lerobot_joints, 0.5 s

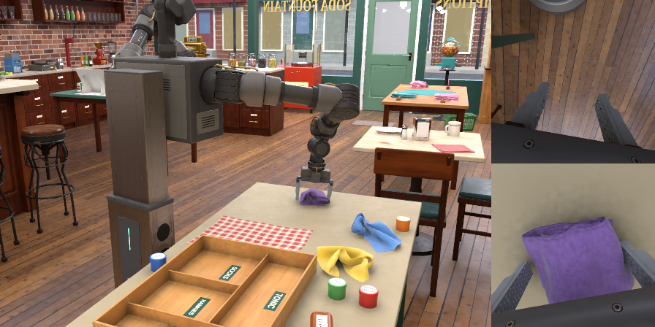R joints 80 54 -115 103 -58 -8 -74, 430 -383 17, -4 6 -100, 50 -86 -7, 110. L joints 133 22 -146 132 -39 10 -173, 412 238 248, 0 0 -100, -7 100 0, 59. Torso joints 795. Base. Camera -1203 -1214 657, 79 56 -26, 58 -82 0
{"right_j1.pos": 80.1, "right_j2.pos": 53.9, "right_j3.pos": -115.0, "right_j4.pos": 102.5, "right_j5.pos": -57.7, "right_j6.pos": -8.4, "right_j7.pos": -73.8, "right_grip.pos": 100, "left_j1.pos": 133.3, "left_j2.pos": 22.0, "left_j3.pos": -146.5, "left_j4.pos": 131.7, "left_j5.pos": -38.9, "left_j6.pos": 9.7, "left_j7.pos": -172.5, "left_grip.pos": 54, "t1.pos": 794.8, "forward.pos": 0.0, "left.pos": 0.0, "turn_left.pos": 0.0}

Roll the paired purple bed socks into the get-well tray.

{"right_j1.pos": 79.6, "right_j2.pos": 52.8, "right_j3.pos": -115.6, "right_j4.pos": 104.4, "right_j5.pos": -58.2, "right_j6.pos": -13.7, "right_j7.pos": -71.0, "right_grip.pos": 100, "left_j1.pos": 133.3, "left_j2.pos": 22.0, "left_j3.pos": -146.5, "left_j4.pos": 131.7, "left_j5.pos": -38.9, "left_j6.pos": 9.7, "left_j7.pos": -172.5, "left_grip.pos": 54, "t1.pos": 794.8, "forward.pos": 0.0, "left.pos": 0.0, "turn_left.pos": 0.0}
